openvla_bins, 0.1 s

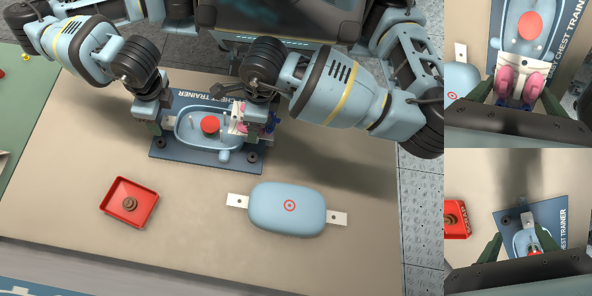R -151 -74 722, 2 39 92, 18 -91 38, 67. L 78 -67 704, 3 38 92, 17 -91 37, 90. Base. Camera 741, -2 -38 -92

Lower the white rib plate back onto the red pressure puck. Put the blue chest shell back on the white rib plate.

113 129 128 128 128 128 156 110 125 130 128 128 128 204 128 128 128
